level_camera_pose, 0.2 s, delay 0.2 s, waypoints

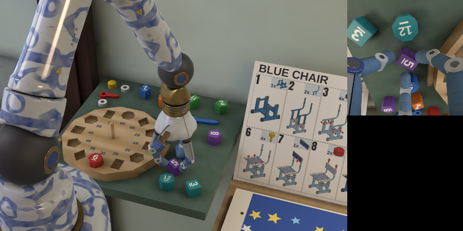R 2 894 975, 0 100 1, -59 -1 81, 35, tips 0 -26 147, 22 13 146, -22 13 147. Base. Camera 935, 0 62 79, 100 0 0
R500724494500600501441499581035t500500500i500500500m500500500 B500500500

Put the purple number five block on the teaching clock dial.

R501727494500600501441499581025t500506500i496498500m505496500
